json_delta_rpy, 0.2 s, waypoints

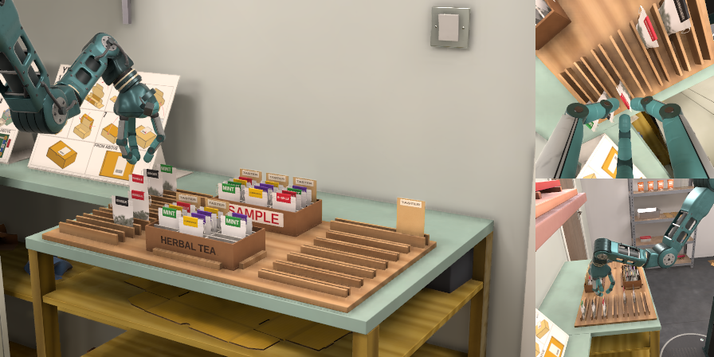R 541 68 138, -1 -1 -100, -51 86 -1, 20, tips 0 -18 152, 16 9 152, -16 9 152. Base. Camera -853 -1279 614, 78 56 -27, 58 -82 -1

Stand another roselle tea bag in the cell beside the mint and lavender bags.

{"arm": {"position": {"x": 7.3, "y": 10.0, "z": 1.0}, "rotation": {"roll": 0.4, "pitch": -0.4, "yaw": 0.0}, "thumb": {"thumb_x": 0.0, "thumb_y": 0.6, "thumb_z": 0.2}, "index": {"index_x": -0.9, "index_y": -0.7, "index_z": -0.1}, "middle": {"middle_x": 0.4, "middle_y": 0.0, "middle_z": -0.2}}}
